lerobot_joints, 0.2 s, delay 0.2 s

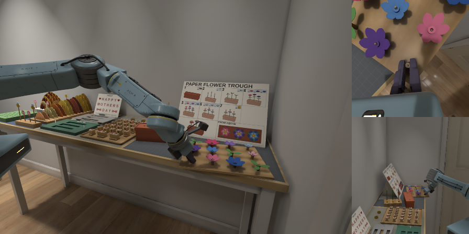R joints -17 78 -62 80 -51 -68 -70, 757 -116 803, 55 13 -83, 24 -97 0, 9. Torso joints 508. Camera 538 -556 1084, 33 91 -26, 94 -34 2
{"j1.pos": -17.2, "j2.pos": 78.0, "j3.pos": -62.0, "j4.pos": 80.1, "j5.pos": -51.1, "j6.pos": -68.5, "j7.pos": -69.5, "grip.pos": 13, "t1.pos": 507.9}

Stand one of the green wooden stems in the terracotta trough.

{"j1.pos": -15.2, "j2.pos": 77.1, "j3.pos": -61.6, "j4.pos": 83.4, "j5.pos": -48.6, "j6.pos": -73.7, "j7.pos": -76.0, "grip.pos": 0, "t1.pos": 508.0}
